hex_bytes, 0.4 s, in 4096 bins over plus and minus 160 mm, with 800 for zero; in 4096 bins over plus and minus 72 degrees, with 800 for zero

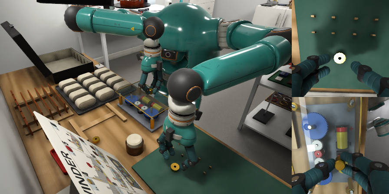R 17 398 624, -3 100 -2, 74 3 67, 6, tips 0 -15 144, 12 8 146, -12 7 146. L 80 434 329, 1 100 0, 64 -1 -76, 34, tips 0 26 146, 12 -25 147, -12 -25 147. Base. Camera 1291, 0 57 82, 100 1 0

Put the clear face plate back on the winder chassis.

7FB7FD898800800800FFF800800800800800800800800800800800800800800800BA9800800800800800800800800800800800800
